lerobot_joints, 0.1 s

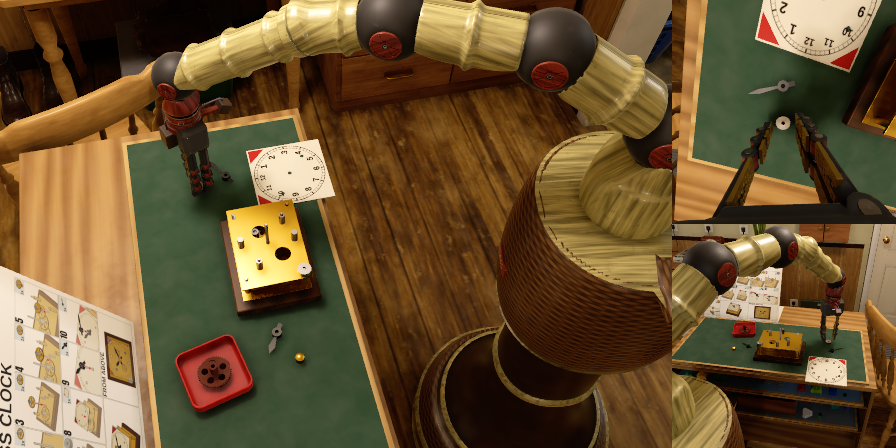R joints 14 62 18 44 1 55 -48, 805 -196 58, 1 1 -100, -55 83 0, 37. Torso joints 385. Base. Camera 556 718 1220, -3 -57 -82, -100 1 3
{"j1.pos": 14.4, "j2.pos": 62.2, "j3.pos": 17.7, "j4.pos": 44.2, "j5.pos": 0.6, "j6.pos": 55.2, "j7.pos": -48.2, "grip.pos": 28, "t1.pos": 385.4, "forward.pos": 0.0, "left.pos": 0.0, "turn_left.pos": 0.0}

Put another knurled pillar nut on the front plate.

{"j1.pos": 14.5, "j2.pos": 63.7, "j3.pos": 17.5, "j4.pos": 43.2, "j5.pos": 0.6, "j6.pos": 55.0, "j7.pos": -48.3, "grip.pos": 28, "t1.pos": 385.4, "forward.pos": 0.0, "left.pos": -0.1, "turn_left.pos": 0.0}
